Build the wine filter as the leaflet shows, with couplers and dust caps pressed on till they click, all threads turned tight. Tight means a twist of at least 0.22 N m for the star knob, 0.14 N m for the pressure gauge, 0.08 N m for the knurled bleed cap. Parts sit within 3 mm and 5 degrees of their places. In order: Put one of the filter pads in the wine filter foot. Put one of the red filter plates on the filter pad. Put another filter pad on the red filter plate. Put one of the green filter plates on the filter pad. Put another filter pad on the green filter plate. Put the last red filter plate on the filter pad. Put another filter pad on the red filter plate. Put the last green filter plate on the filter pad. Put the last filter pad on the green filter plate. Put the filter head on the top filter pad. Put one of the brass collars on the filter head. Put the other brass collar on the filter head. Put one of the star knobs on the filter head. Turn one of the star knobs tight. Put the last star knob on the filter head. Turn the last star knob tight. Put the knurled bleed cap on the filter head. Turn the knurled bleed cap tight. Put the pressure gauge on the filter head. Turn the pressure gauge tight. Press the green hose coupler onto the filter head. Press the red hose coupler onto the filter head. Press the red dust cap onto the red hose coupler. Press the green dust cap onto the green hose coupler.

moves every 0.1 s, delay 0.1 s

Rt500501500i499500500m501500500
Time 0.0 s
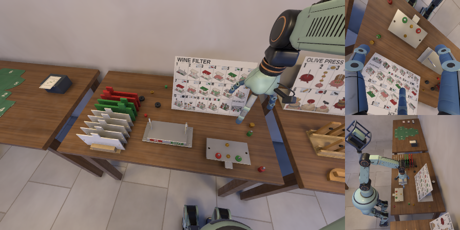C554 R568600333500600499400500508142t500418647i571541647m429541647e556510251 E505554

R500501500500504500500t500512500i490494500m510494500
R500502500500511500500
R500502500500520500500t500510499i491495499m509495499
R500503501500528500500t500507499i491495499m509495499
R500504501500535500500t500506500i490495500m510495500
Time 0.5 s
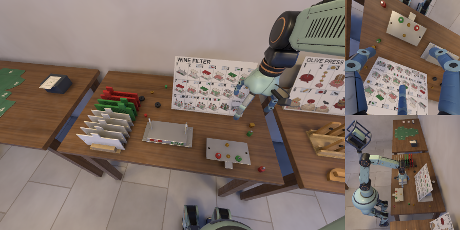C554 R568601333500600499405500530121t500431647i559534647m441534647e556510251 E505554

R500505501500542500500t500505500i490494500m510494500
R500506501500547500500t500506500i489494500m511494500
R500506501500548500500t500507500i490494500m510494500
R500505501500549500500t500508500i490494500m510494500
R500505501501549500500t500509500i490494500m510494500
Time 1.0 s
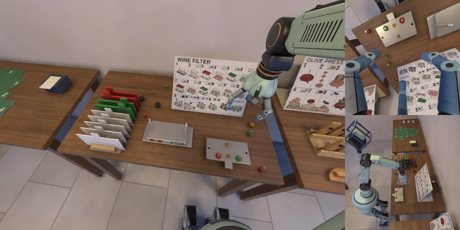C554 R568604333500600499459501591090t500441646i544525647m456525647e557510253 E505554

R500506501501549500500t500509500i490494500m510494500
R501506501500548500500t500509500i490494500m510494500
R501506501500550500500t500511500i490494500m510494500
R500506501500550500500t500512500i489494500m511494500
R500506501500550501500t500512500i489494500m511494500
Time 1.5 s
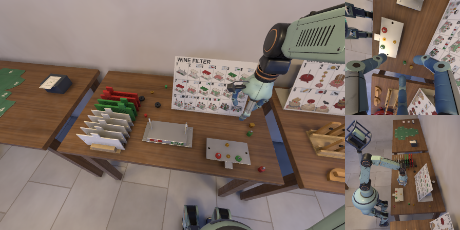C554 R568607334500600500549500587057t500457647i529517647m471517647e557511254 E505554

R500506501501550501500t500512500i489494500m511494500
R500505501501549500500t500512500i495497500m505497500
R500505501500549500500t500512500i495497500m505497500
R500506501500550500500t500509500i499499500m501499500
R501506501500549500500t500510496i484490492m516490492
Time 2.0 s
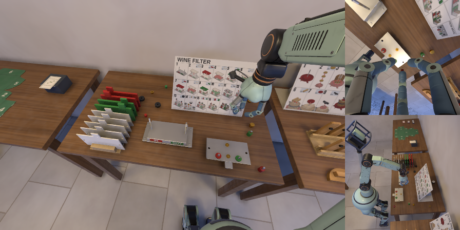C554 R568610334500600500599500511027t500476647i518510647m482510647e557511256 E505554

R500505501500548500500t500504500i499499500m501499500
R500505501500546500500t500510496i487493493m513493493
R500505501501543500500t500519490i479488485m521488485
R500505501501538500500t500498502i506503503m494504503
R500504500500532500500
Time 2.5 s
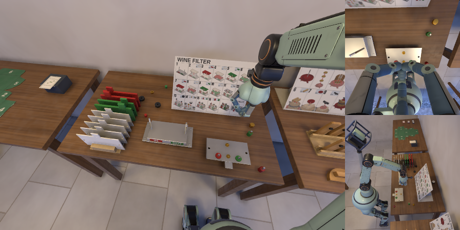C554 R569613335500600500573500431000t500490641i505501641m494501641e557512258 E505554

R500503500500526500500
R500502500500521500500i505504502m495503502
R500501500500515500500t500499500
R500501501500509500500
hold
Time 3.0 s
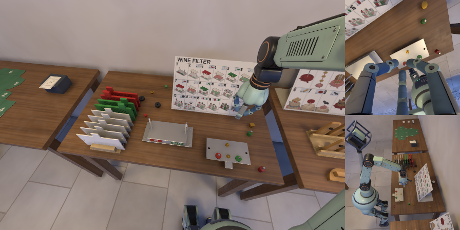C554 R569614335500600500539500408020t500482647i516509647m484509647e557512258 E505554

R500500500
hold
hold
E491501
E470504
E448508
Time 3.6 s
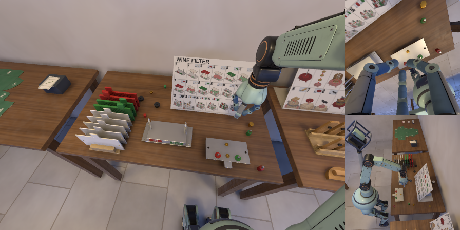C554 R567614336500600500540500408021t500482647i516509647m484509647e557512260 E503554

E441509
E456507
hold
hold
hold
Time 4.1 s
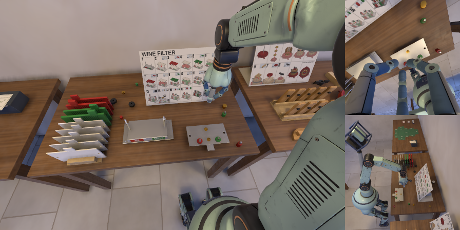C556 R541614349500600500560500420021t500482647i516509647m484509647e549511272 E490556

hold
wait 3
B500502500
B500505499
B500508498
B499512497
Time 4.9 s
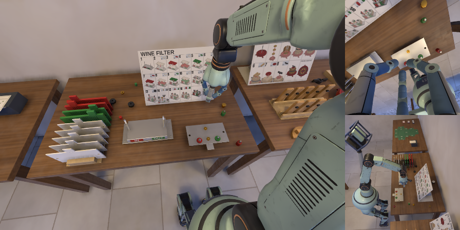C556 R540614349500600500560500420021t500482647i516509647m484509647e549511272 E490556

B499516497
B499519496
B499522495
B499525494
B500527494
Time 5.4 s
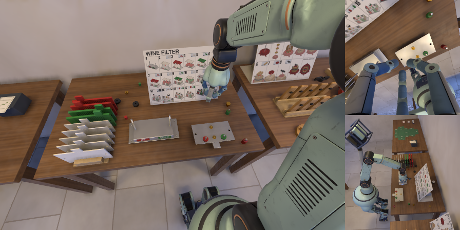C556 R540614349500600500560500420021t500482647i516509647m484509647e550511272 E490556

B499529493
B499532493
B499534493
B499536492
B499537491
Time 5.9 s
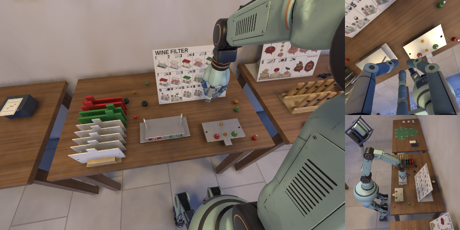C556 R540614349500600500560500420021t500482647i516509647m484509647e551511273 E490556

B499538491
B499538492
B498538492
B498538492
B499537492
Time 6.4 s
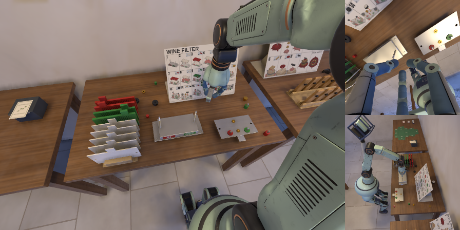C556 R540614349500600500560500420021t500482647i516509647m484509647e551511273 E490556

B499537492
B499536492
B499534492
B499532492
B499530493
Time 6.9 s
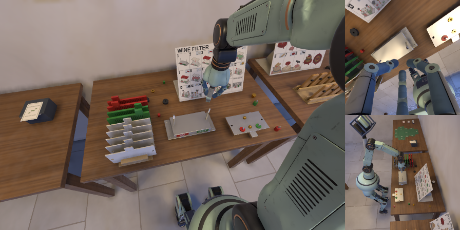C556 R540614349500600500560500420021t500482647i516509647m484509647e551511273 E490556

B499528494
B499525495
B499522495
B499520496
B500516496
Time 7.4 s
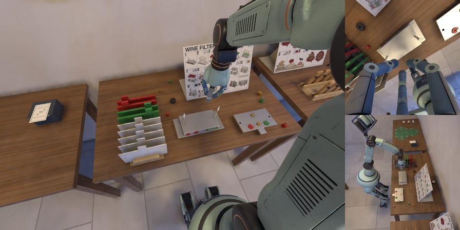C556 R540614349500600500560500420021t500482647i516509647m484509647e550511273 E490556

B500512497
B500509498
B500505499
B500502500
B499502500
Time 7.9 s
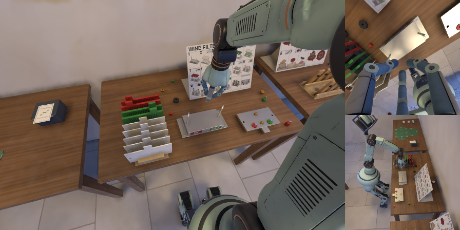C556 R540614349500600500560500420021t500482647i516509647m484509647e549511272 E490556

B499504499
B498508498
B498511497
B498514497
B497516496
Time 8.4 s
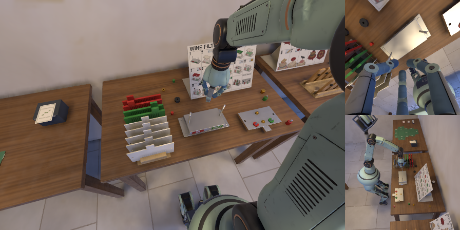C556 R540614349500600500560500420021t500482647i516509647m484509647e549511273 E490556

B496519496
B496521495
B496523494
B495526494
B494528494
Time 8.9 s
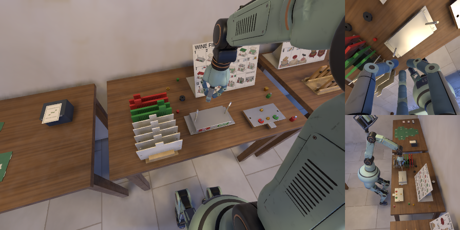C556 R540614349500600500560500420021t500482647i516509647m484509647e550511273 E490556

B494530493
B494532492
B494534492
B494535492
B493536492
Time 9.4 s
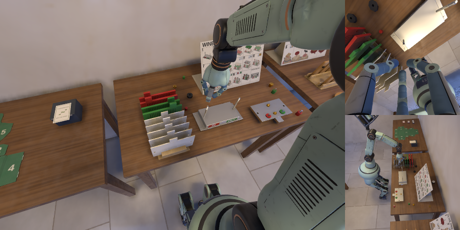C556 R540614349500600500560500420021t500482647i516509647m484509647e550511273 E490556

B493537491
B493539491
B493538491
B493538491
B493538491
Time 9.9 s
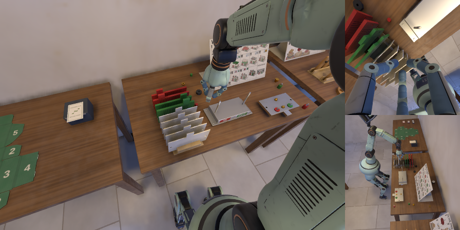C556 R540614349500600500560500420021t500482647i516509647m484509647e551511273 E490556

B493538491
B493539491
B493539491
B493538491
B493536492
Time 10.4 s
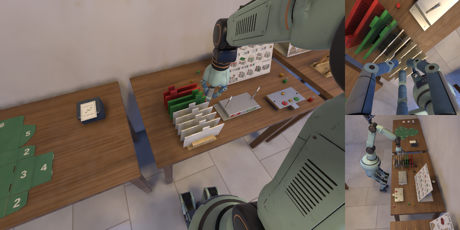C556 R540614349500600500560500420021t500482647i516509647m484509647e551511273 E490556

B493534492
B494533492
B494532493
B494530493
B495528493
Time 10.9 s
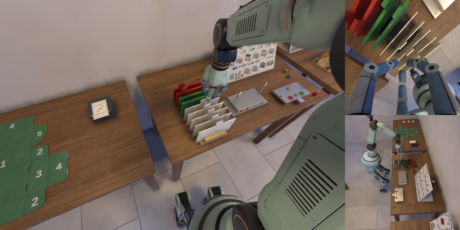C556 R540614349500600500560500420021t500482647i516509647m484509647e550511273 E490556

B495526494
B496524495
B496521495
B496519495
B497516496
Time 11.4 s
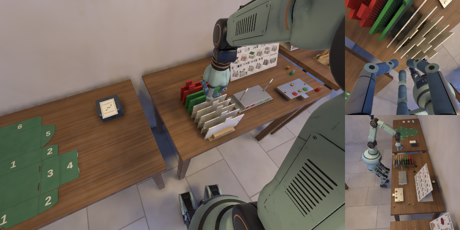C556 R540614349500600500560500420021t500482647i516509647m484509647e550511273 E490556

B498514497
B498511498
B498508498
B499505499
hold
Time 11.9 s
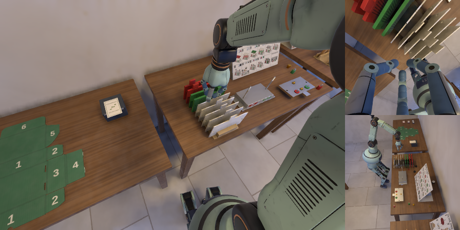C556 R540614349500600500560500420021t500482647i516509647m484509647e549511273 E490556

hold
hold
hold
hold
hold
hold
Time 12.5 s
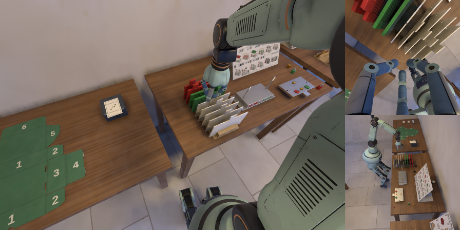C556 R540614349500600500560500420021t500482647i516509647m484509647e549511272 E490556

R500502500
R500509499e500508500
R500517499e500517500
R500522499e500522501
R500523500e500522502
R500522501e500521501
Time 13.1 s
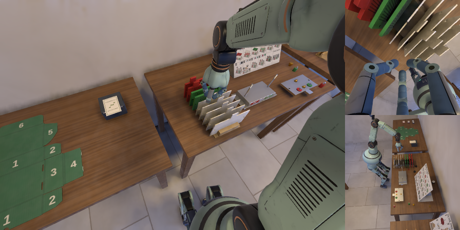C556 R540615349500600500560500420021t500482647i516509647m484509647e549512273 E490556

R500520501e500520500
R500518500e500519500
R500516500e500519499
R500510500e500516497
hold
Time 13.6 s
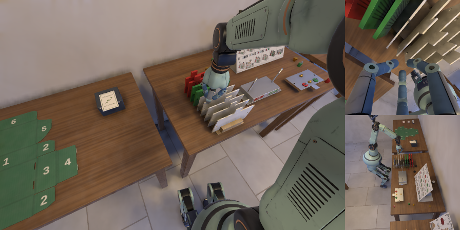C556 R540616348500600500560500420021t500482647i516509647m484509647e549512272 E490556

hold
hold
hold
hold
R509496510500503500500
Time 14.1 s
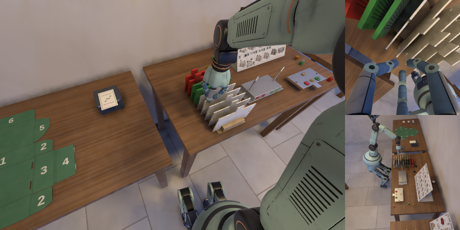C556 R540614348500600500560500420021t500482647i516509647m484509647e549512271 E490556

R518491521500506500500
R524489528499508500500
R527488531500509500500
R527489530500509500500
R524493526500508500500
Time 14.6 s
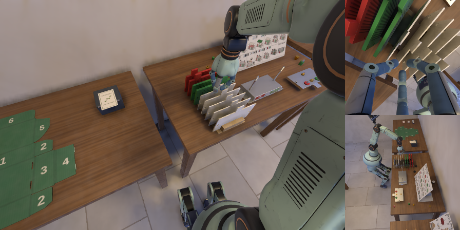C556 R550609359500600499551499414021t500482647i516509647m484509647e551515278 E490556

R514504517500505500500
R506513508
R501511502
hold
R500500499500501500500
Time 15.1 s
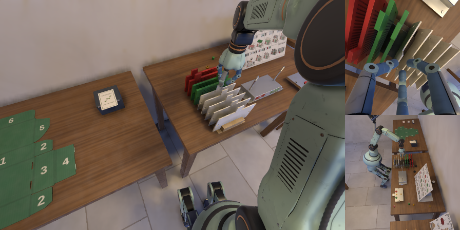C556 R557611367499600499544499410021t500482647i516509647m484509647e553519286 E490556

hold
hold
R499508503500500499500
R497516505
R498519504
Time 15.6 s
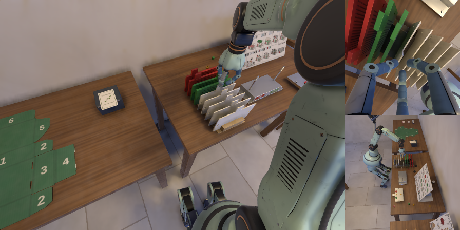C556 R557612368500600499543499410021t500482647i516509647m484509647e553520287 E490556

R499516501501500500500
R500510499
hold
hold
Rt500505500i495497500m505497500
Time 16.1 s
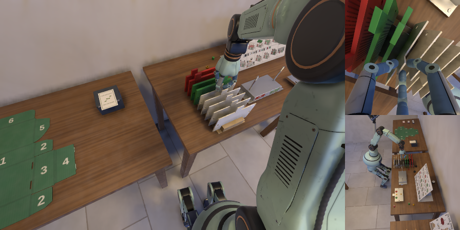C556 R556619368500600500543499410021t500482647i516509647m484509647e552521289 E490556

hold
Rt500505500i495497500m505497500
Rt500505500i495497500m505497500
Rt500505500i495497500m505497500
Rt500500499i495497500m505497500
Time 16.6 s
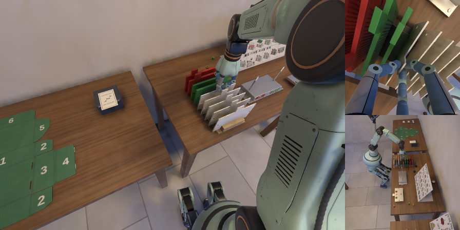C556 R556619368500600500543499410008t500488647i510506647m490506647e552521289 E490556

Rt500499499i494496499m500500499
Rt500510495i489493493m511493493
Rt500526485i472484475m528483475
Rt500537473i462477455m540477456
Rt500538469i461476449m541476450
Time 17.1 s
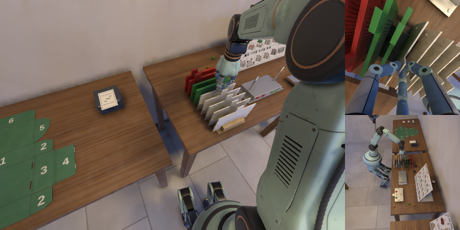C556 R556619368500600500543499410000t500490646i505504646m494504645e552521289 E490556

hold
hold
R500484501i461476450
R500467501
R501457499501500500500
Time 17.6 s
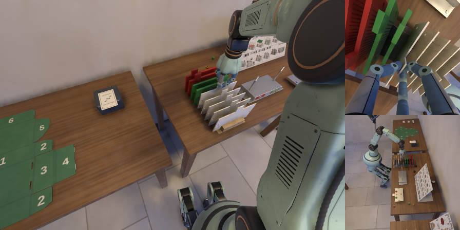C556 R556614369500600500543499410000t500491645i504505646m495505645e552521288 E490556

R504454498502500501500
R512452496506500503500
R521452494510500505500
R532459492515500507500
R541467492520500509500
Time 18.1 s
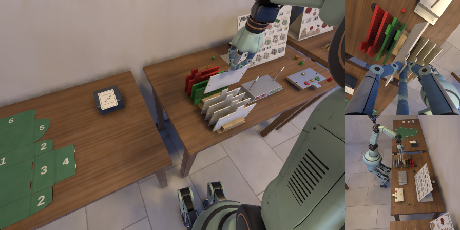C556 R563589367494599512542513410000t500491645i504505646m495505645e554514277 E490556

R547481495522499510500
R552492498523499511500
R554502501523500511500
R553510503523500511500
R553518505524500511500
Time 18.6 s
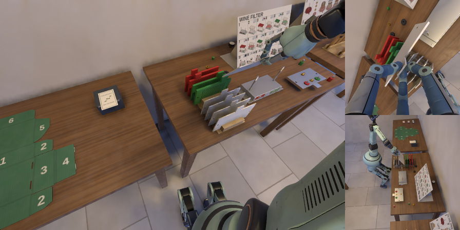C556 R590582367475582551535557425000t500491645i504505646m495505645e557509265 E490556

R552523507524500510500
R549526509524500510500
R546529510524500511500
R544533510524501511500
R542535510525501511500
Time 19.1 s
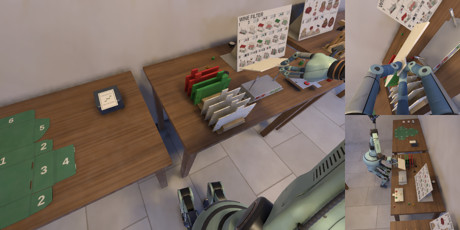C556 R616595372461546580519589458000t500491645i504505646m495505645e578518277 E490556

R538536510525500511500
R533536510522500510500
R524532508518501508500
R515525506513501506500
R507513503507500503500
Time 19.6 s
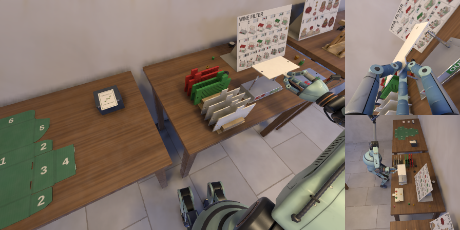C556 R634613377458505590502600496000t500492645i504505646m495505645e607544291 E490556

hold
R499500500
hold
hold
R500500500
R499504501
